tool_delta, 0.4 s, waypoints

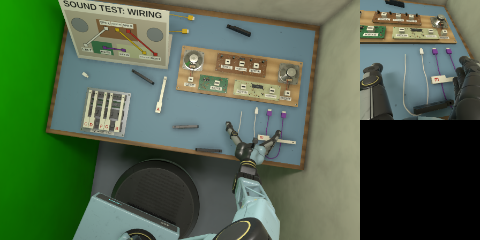R 303 1133 27, 27 65 71, 96 -9 -28, 152, tips 0 -104 169, 30 102 172, 0 102 172, -30 102 172. Base. Camera 1205, -1 100 7, 100 1 0

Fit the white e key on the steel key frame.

R497595508516487485500i500500501r500500501 B500500500
